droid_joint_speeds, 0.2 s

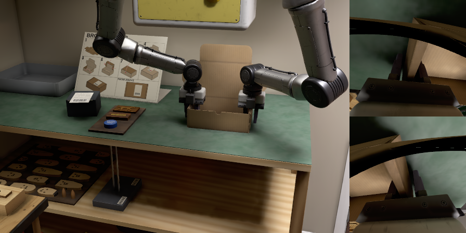R joints 11 23 -49 97 23 -87 45, 353 -129 872, 0 0 -100, 5 -100 0, 26. L joints 37 29 -90 97 39 -73 78, 341 96 871, 0 0 -100, 4 -100 0, 26. Torso joints 740. Base. Camera -1067 -269 1468, 88 27 -39, 29 -96 -1

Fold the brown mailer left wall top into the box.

[0.03, 0.13, 0.11, 0.70, 0.12, -0.58, 0.16, 1.00, 0.25, 0.20, 0.06, 0.69, 0.20, -0.46, 0.17, 0.29, 0.005, 0.000, 0.000, 0.00]
